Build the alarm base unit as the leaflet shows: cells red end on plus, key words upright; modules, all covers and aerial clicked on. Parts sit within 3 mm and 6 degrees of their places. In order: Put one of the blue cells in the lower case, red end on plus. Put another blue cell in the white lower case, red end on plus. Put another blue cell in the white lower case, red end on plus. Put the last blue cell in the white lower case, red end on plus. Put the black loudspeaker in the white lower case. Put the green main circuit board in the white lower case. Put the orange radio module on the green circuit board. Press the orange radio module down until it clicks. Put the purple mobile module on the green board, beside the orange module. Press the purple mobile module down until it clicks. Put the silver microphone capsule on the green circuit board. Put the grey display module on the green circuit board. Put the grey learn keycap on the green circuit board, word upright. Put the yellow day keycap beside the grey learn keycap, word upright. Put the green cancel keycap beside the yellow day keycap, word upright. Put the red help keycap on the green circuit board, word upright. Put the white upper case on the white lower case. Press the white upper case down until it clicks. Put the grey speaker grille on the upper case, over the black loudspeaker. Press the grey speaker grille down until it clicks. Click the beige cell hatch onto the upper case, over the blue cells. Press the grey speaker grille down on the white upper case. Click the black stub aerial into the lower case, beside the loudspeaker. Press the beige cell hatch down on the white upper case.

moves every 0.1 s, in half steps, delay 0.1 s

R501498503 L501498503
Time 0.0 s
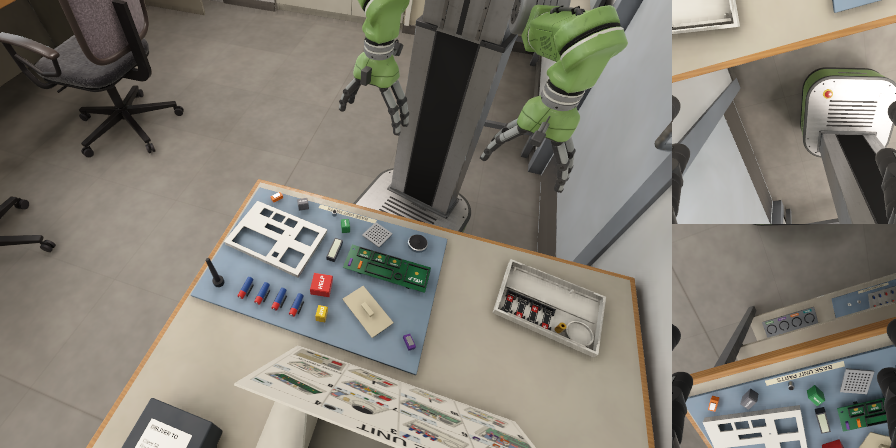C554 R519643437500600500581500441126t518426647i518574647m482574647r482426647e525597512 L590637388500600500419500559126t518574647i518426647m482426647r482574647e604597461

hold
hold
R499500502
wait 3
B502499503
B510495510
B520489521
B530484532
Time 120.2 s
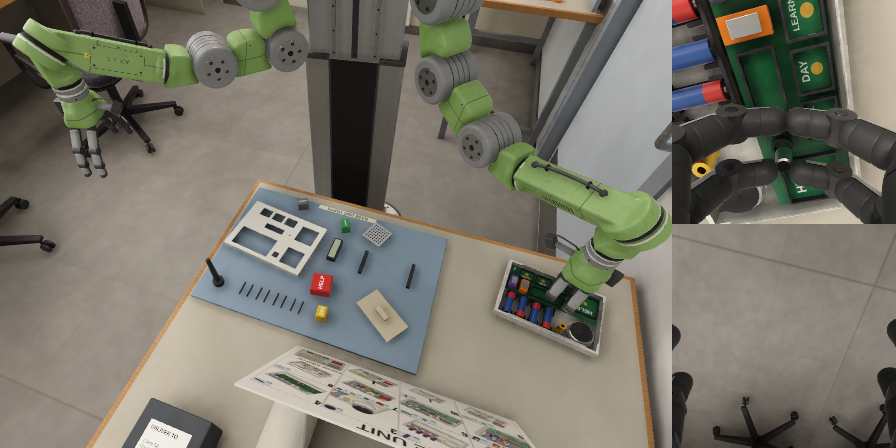C554 R363658426500600500491500400126t518426647i518574647m482574647r482426647e428621459 L613686341500600500569500572000t518507630i518494630m482489631r482512631e577638407

L499504502
L497510501499500497500
L498512499497500497500
L499510502
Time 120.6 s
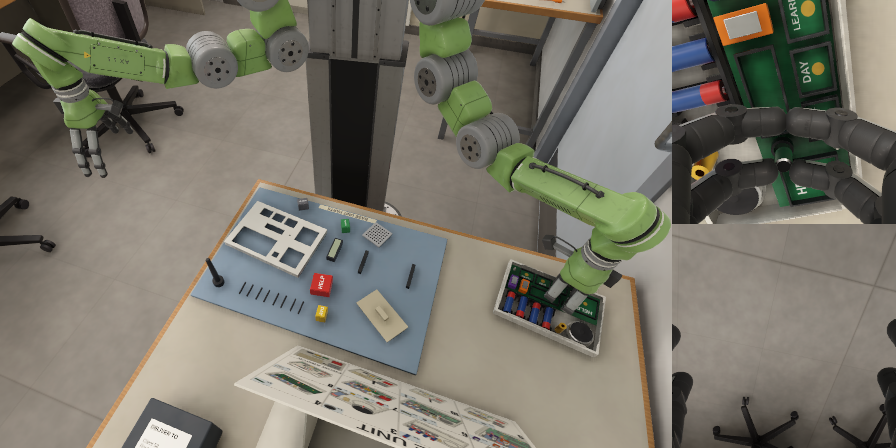C554 R363658426500600500491500400126t518426647i518574647m482574647r482426647e428621459 L613687341501600499569500572000t518507630i518494630m482489631r482512631e576639408

L499506502
L501504503t500501500i500499500m500502499r500498499
Lt500505501i500495501m500499500r500501500
L499500502t500507501i500492501m500496500r500503500
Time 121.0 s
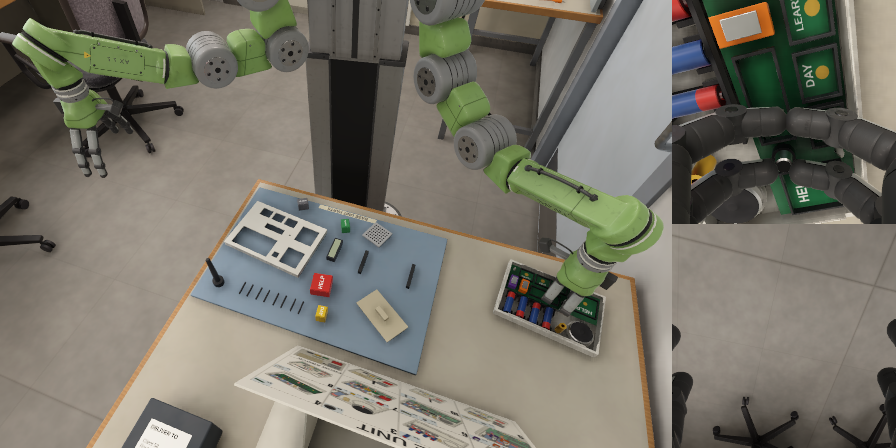C554 R363658426500600500491500400126t518426647i518574647m482574647r482426647e428621459 L613689341502600499569500572000t518508630i518494630m482489631r482512631e576640409

Li500493501
hold
hold
L499490502
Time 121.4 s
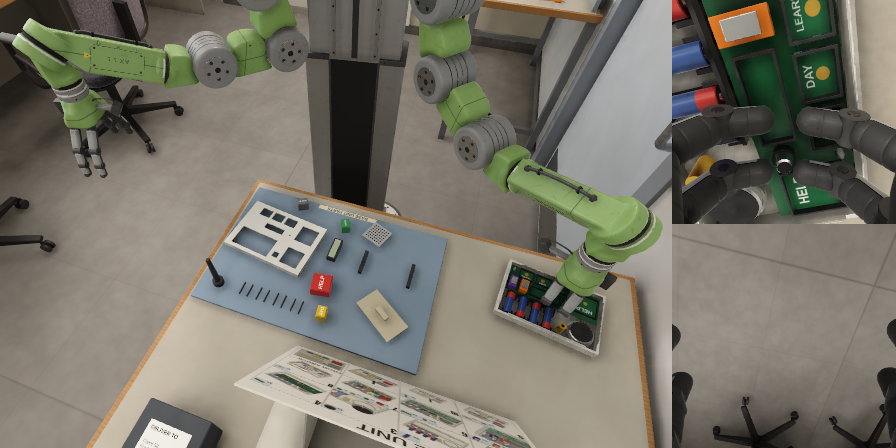C554 R363658426500600500491500400126t518426647i518574647m482574647r482426647e428621459 L613689341502600499569500572012t518514631i518486631m482486631r482514631e576640409

L495482502500502500500
L477476503500508500500
L454474506500514500500t500502500i500498500m500498500r500502500
L424478509500520500500t500505500i500494500m500495500r500506500
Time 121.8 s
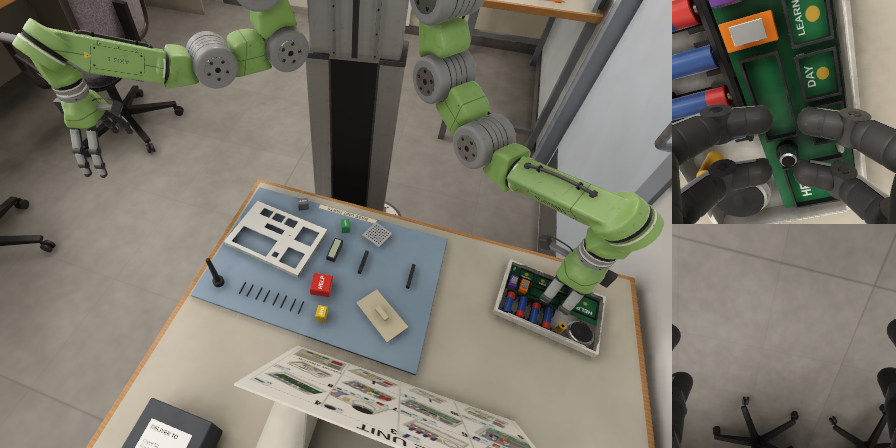C554 R363658426500600500491500400126t518426647i518574647m482574647r482426647e428621459 L611686341502600498571500570013t518515631i518486631m482485631r482514631e575640409

L399484513501526503500t500505500
L383490513501532503500
L374496513502534501500
L372498514504536502500
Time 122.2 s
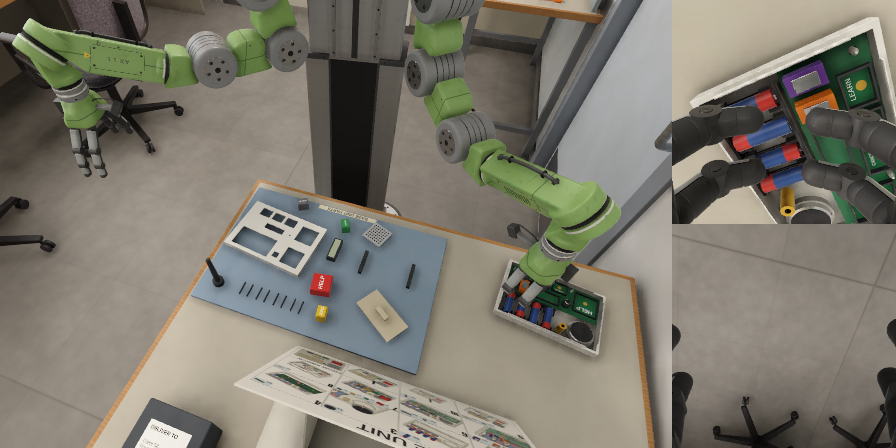C554 R363658426500600500491500400126t518426647i518574647m482574647r482426647e428621459 L591682343502600498583500556023t518520631i518480631m482481631r482520631e565641414

L372498514503536503500
L375498516501534503500
L376496520501534503500
L378496530503536503500e465492526
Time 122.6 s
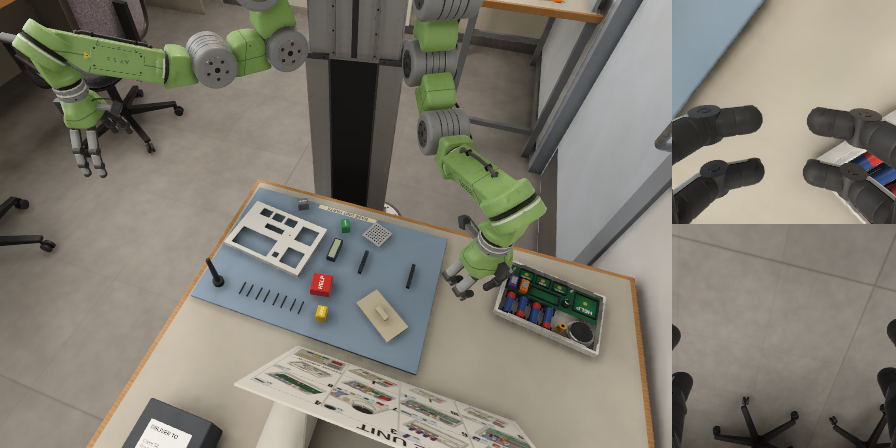C554 R363658426500600500491500400126t518426647i518574647m482574647r482426647e428621459 L563682346502600498595499532024t518520631i518480631m482480631r482520631e555642420

L380498541503536503500
L383498549501536503500
L385498555502534501500
L386496557502534501500
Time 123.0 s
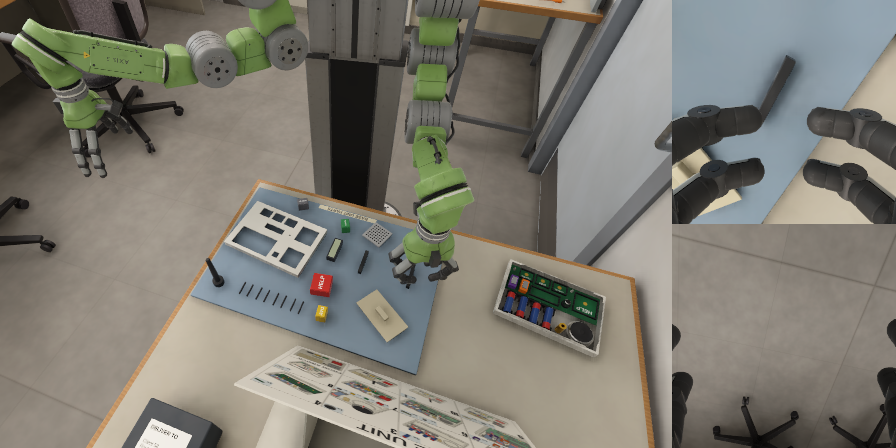C554 R363658426500600500491500400126t518426647i518574647m482574647r482426647e428621459 L537681354501600499600499506024t518520631i518480631m482480631r482520631e548642427

L386498557503536503500
L388498558503536503500
L393500556501534503500
L408504545501528503500
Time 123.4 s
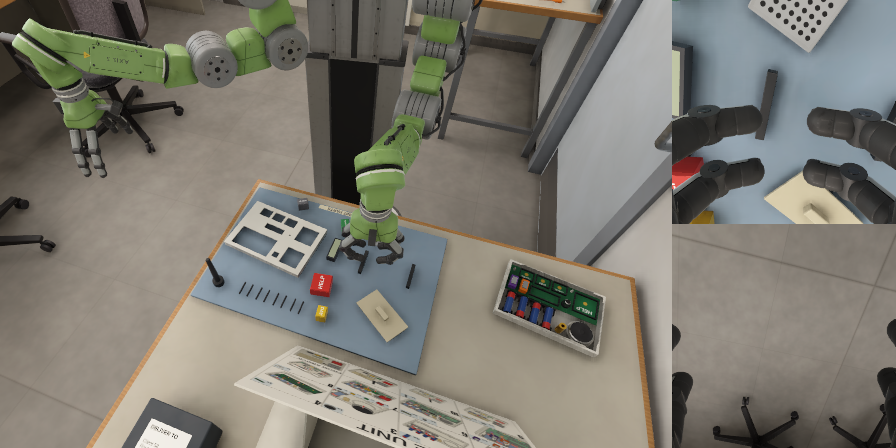C554 R363658426500600500491500400126t518426647i518574647m482574647r482426647e428621459 L512681366501600499598499480024t518520631i518480631m482480631r482520631e543641433

L429508537504522502500
L457510523502512501500
L482508512501506503500
L496504505
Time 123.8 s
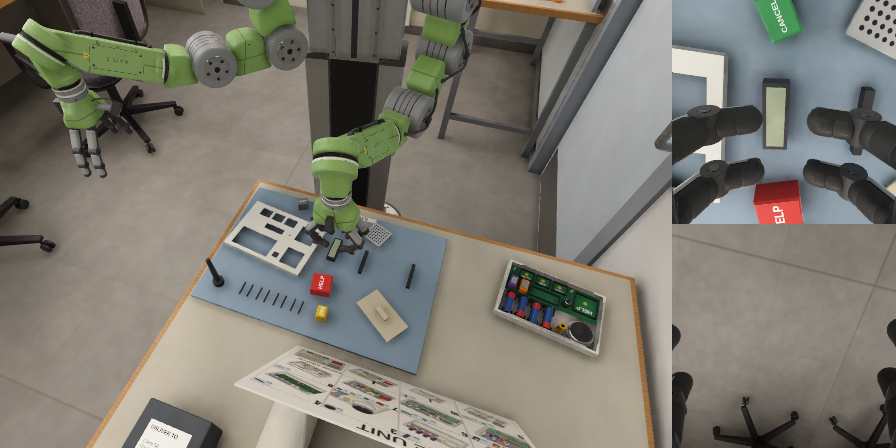C554 R363658426500600500491500400126t518426647i518574647m482574647r482426647e428621459 L496682374501600500593499465024t518520631i518480631m482480631r482520631e539641434

hold
hold
L502506501
L502514501
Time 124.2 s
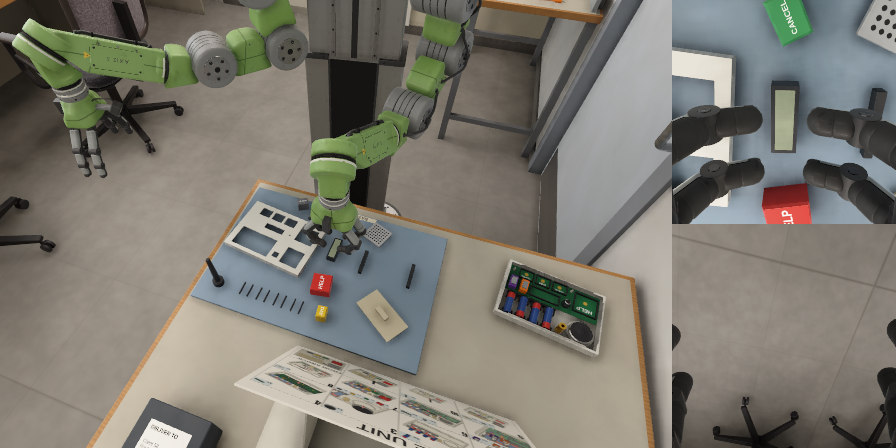C554 R363658426500600500491500400126t518426647i518574647m482574647r482426647e428621459 L496683374500600500593500463024t518520631i518480631m482480631r482520631e539641434

L504524502
L504528502t500498500i500502500m500502500r500498500
L502524501t500497499i500504498m500504498r500496498
L501516503t500498500i500502500m500501500r500498500
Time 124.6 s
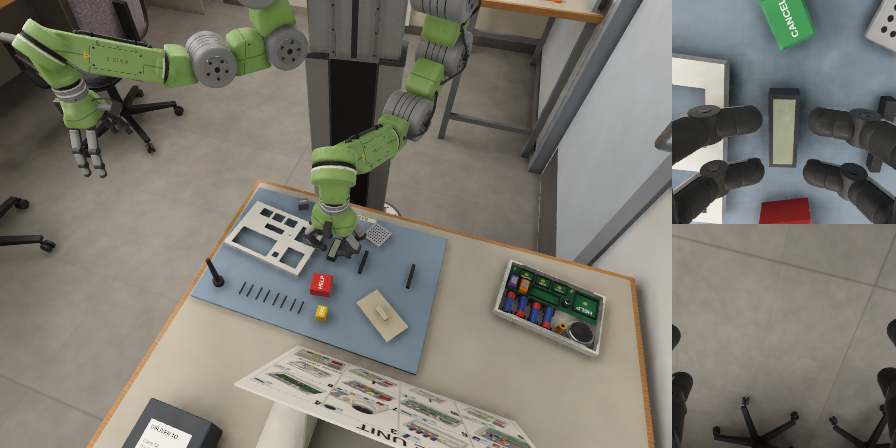C554 R363658426500600500491500400126t518426647i518574647m482574647r482426647e428621459 L496687374500600501593500463024t518520631i518480631m482481631r482520631e539643435

L501508503t500498499i500503499m500502499r500498499
Lt500500501i500500501m500499501r500500501
hold
Lt500499500i500502500m500502500r500498500
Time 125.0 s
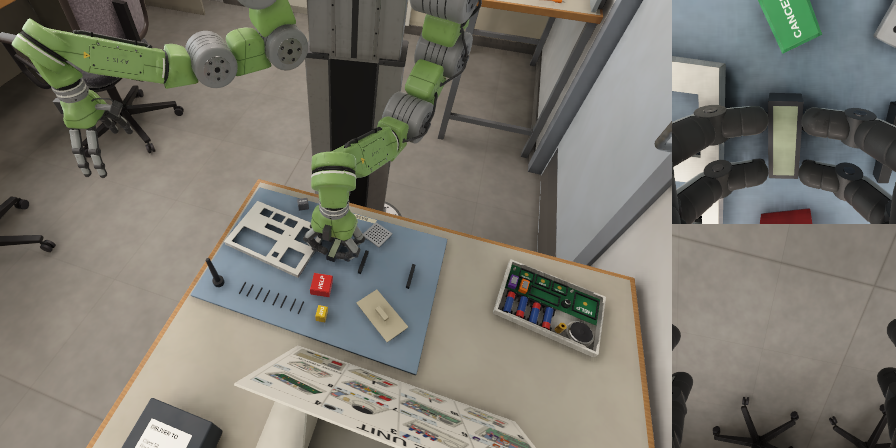C554 R363658426500600500491500400126t518426647i518574647m482574647r482426647e428621459 L496690374500600500593500463019t518518631i518483631m482482631r482518631e539645435

Lt500495500i500505500m500505500r500495500
Lr500495500
Lt500501500i500501500m500501500r500499500
Lt500499498i500504498m500503498r500497498
Lt500498498i500505497m500505497r500496497
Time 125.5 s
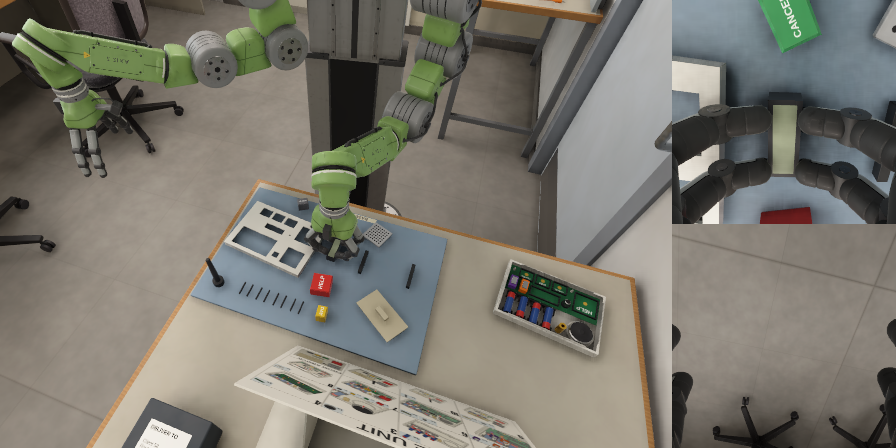C554 R363658426500600500491500400126t518426647i518574647m482574647r482426647e428621459 L496689374500600500593500463014t518516631i518485631m482485631r482515631e539644435

Li500505497r500495497
Lt500497498m500505497r500494497
Lt500496498i500506497m500506497r500493497
Li500507496m500507496r500492496
Li500508496
hold
L504494502
L504484500
L512472497500496500500
L526466490500490500500
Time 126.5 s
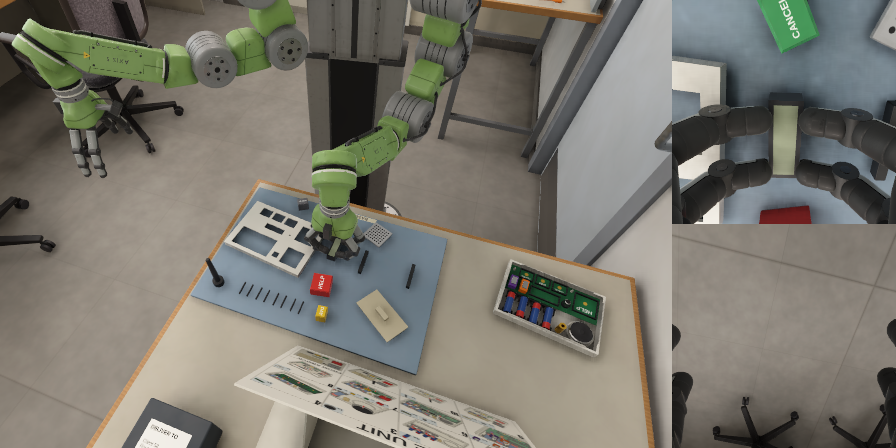C554 R363658426500600500491500400126t518426647i518574647m482574647r482426647e428621459 L496688374500600500593500463014t518516630i518485631m482485630r482515630e539644435

L547468477500482500500
L569476467500474500500
L590484458500466500500
L604492451498460499500
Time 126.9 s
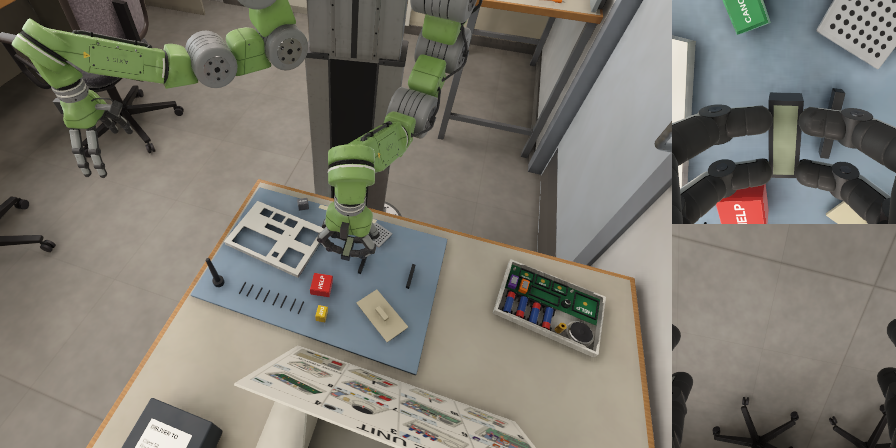C554 R363658426500600500491500400126t518426647i518574647m482574647r482426647e428621459 L505682369499600500597501476014t518516630i518485631m482485630r482515630e542640434

L607496449498458499500
L610496447501458498500
L610496447501458498500e520496465
L611496450499458497500e522500464
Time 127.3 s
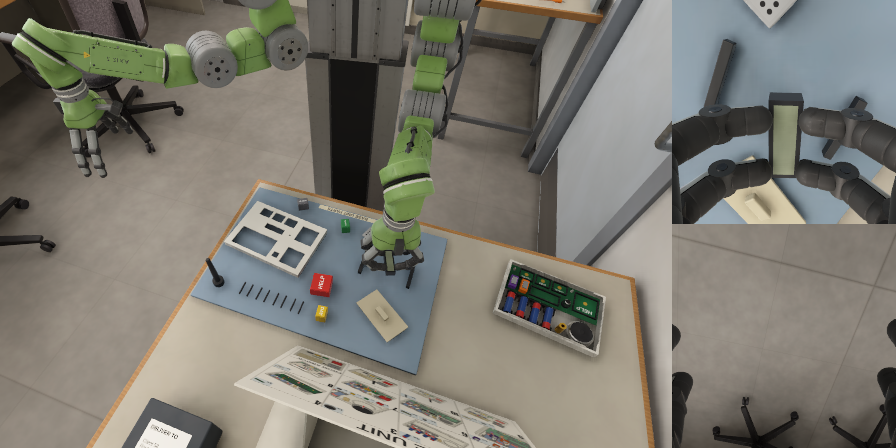C554 R363658426500600500491500400126t518426647i518574647m482574647r482426647e428621459 L528681358499600501600501506014t518516630i518485631m482485630r482515630e546638430

Re500498500 L612498457499458497500e527500468
L613496466498456499500
L615496476498456499500
L620496485499458497500
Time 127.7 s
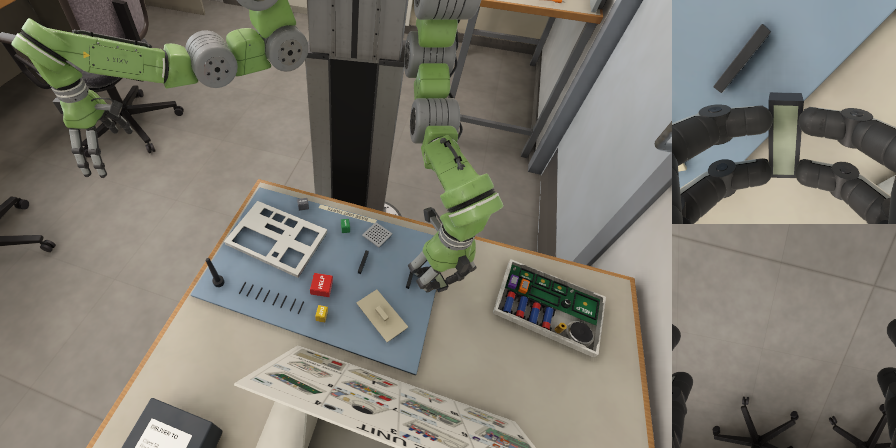C554 R363658426500600500491500400126t518426647i518574647m482574647r482426647e428621459 L552680349499600501593501538014t518516630i518485631m482485630r482515630e552637423

L620494489499458497500
L620496491499458497500
L621496492499458497500
L620496491499458497500
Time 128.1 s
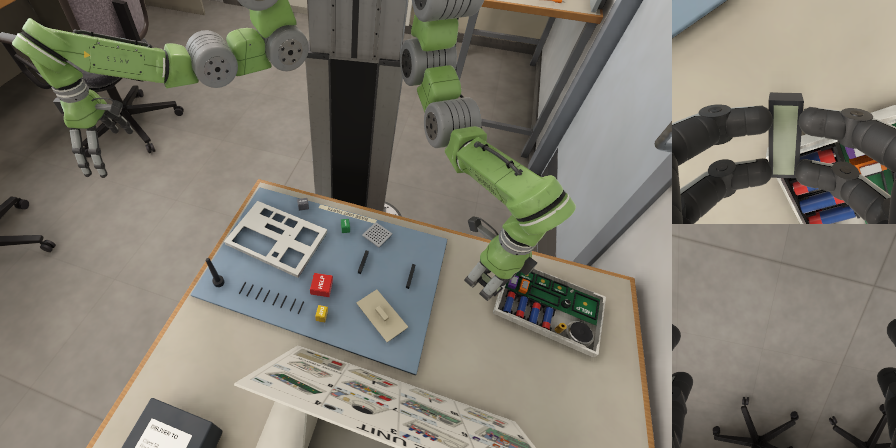C554 R363658426500600500491500400126t518426647i518574647m482574647r482426647e428621459 L578680346499600501576500565014t518516630i518485631m482485630r482515630e561635418

Re500498500 L608502492499462497500e544498473
L595508493496468498500
L570514495499476497500
L542518499499484497500
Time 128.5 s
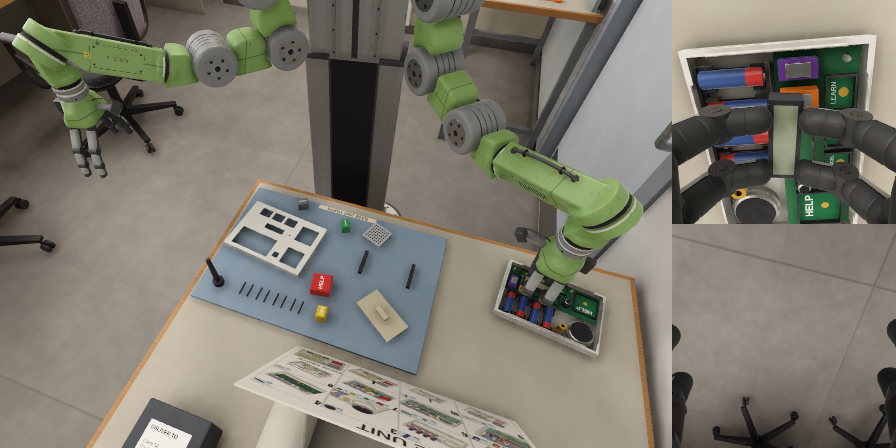C554 R363658426500600500491500400126t518426647i518574647m482574647r482426647e428620459 L601681344499600500555500584014t518516630i518485631m482485630r482515630e571633412

L520516500
L506512501
L499506502
L499502502
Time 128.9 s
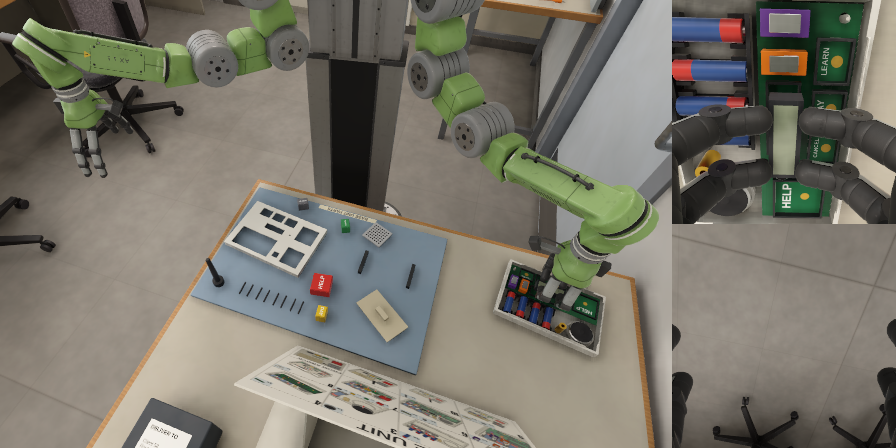C554 R363658426500600500491500400126t518426647i518574647m482574647r482426647e428620459 L607684343500600500549500587014t518516630i518485631m482485630r482515630e573634411

hold
hold
L498502499500498500500
L498506499
